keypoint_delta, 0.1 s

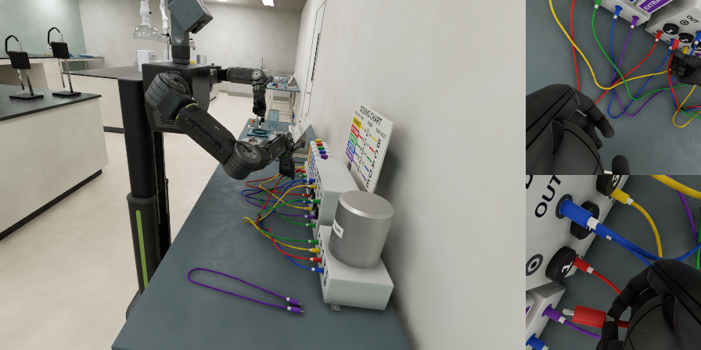R 181 480 1123, 36 51 78, 2 83 -55, 0, tips 14 31 91, 16 45 92, 5 38 53, -9 36 47, -18 35 43. L -5 262 1310, -31 32 -90, -44 -88 -16, 11, tips 14 -23 91, 14 -56 92, 6 -37 62, -9 -33 55, -18 -33 50. Base. Camera 628, 4 41 91, 100 -9 0

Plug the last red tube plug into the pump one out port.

R510509495522495492520495493t501508496i501492496r500500500l501499500 L500500500498496500502504501t500500500i500500500m500501500r500500500l500500500
